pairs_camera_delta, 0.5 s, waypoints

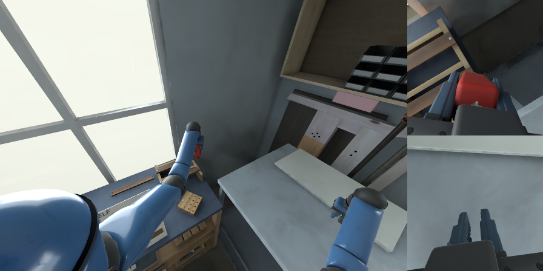R 633 386 642, 15 71 69, 69 42 -59, 18. L -40 80 925, 7 54 84, 98 12 -16, 46. Base. Head 20 37. Camera 1776, 0 -80 -60

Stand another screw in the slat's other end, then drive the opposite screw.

R: position x=-1 y=+0 z=-1 | L: position x=-2 y=+5 z=+5 grip=-10 | base forward=+0 left=+0 turn_left=+0.0
